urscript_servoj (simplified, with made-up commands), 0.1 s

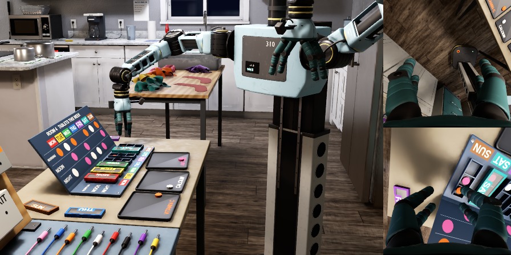R joints 92 95 -113 100 -94 69 121, 361 -509 80, 0 0 -100, 42 91 0, 47, tips 19 -32 131, 19 32 131, -19 32 131, -19 -32 131. L joints 3 125 20 115 -49 93 -58, 358 311 400, 0 0 -100, 0 -100 0, 112, tips 19 66 131, 19 -66 131, -19 -66 131, -19 66 131. Torso joints 733. Base. Camera 1333 1002 572, -64 -72 -26, -75 66 -1
right: servoj([1.6043, 1.6541, -1.9701, 1.7469, -1.6379, 1.2073, 2.1125])
right: rq_move(147)
right: set_thumb([0.019, -0.032, 0.131])
right: set_index([0.019, 0.032, 0.131])
right: set_middle([-0.019, 0.032, 0.131])
right: set_ring([-0.019, -0.032, 0.131])
left: servoj([0.0454, 2.1794, 0.3557, 2.0151, -0.8517, 1.6212, -1.0081])
left: rq_move(0)
left: set_thumb([0.019, 0.066, 0.131])
left: set_index([0.019, -0.066, 0.131])
left: set_middle([-0.019, -0.066, 0.131])
left: set_ring([-0.019, 0.066, 0.131])
set_torso([0.733])
set_base([0.000, 0.000, 0.0000])

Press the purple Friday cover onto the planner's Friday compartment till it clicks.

right: servoj([1.5718, 1.6763, -1.9696, 1.5523, -1.5590, 1.1705, 1.9938])
right: rq_move(145)
right: set_index([0.019, 0.032, 0.132])
right: set_middle([-0.019, 0.032, 0.132])
right: set_ring([-0.019, -0.032, 0.132])
left: servoj([0.0445, 2.1806, 0.3564, 2.0151, -0.8517, 1.6206, -1.0077])
set_base([0.000, 0.000, -0.0002])
